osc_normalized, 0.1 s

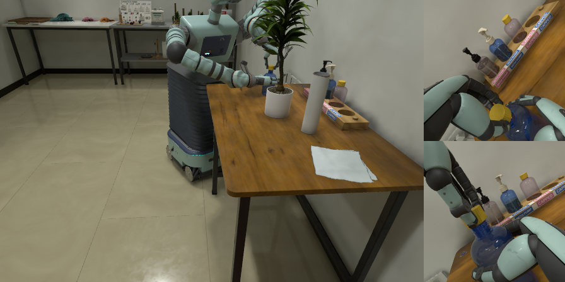R 575 54 803, -37 90 -21, 92 39 1, 47, tips 15 10 104, 19 73 108, 5 68 105. L 582 41 869, 0 0 -100, -61 -79 0, 21, tips 12 -21 104, 20 -54 105, 5 -55 105. Base. Camera 1485 -898 1180, -72 49 -49, 55 84 2

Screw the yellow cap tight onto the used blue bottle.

[0.000, 0.000, 0.000, 0.000, 0.000, 0.000, 0.19, 0.000, 0.000, 0.000, 0.000, 0.000, 0.000, 0.000, 0.000, 0.000, 0.002, 0.000, -0.015, 0.000, 0.000, 0.000, 0.85, 0.000, 0.000, 0.000, 0.000, 0.000, 0.000, 0.000, 0.000, 0.000, 0.000, 0.000, 0.000]
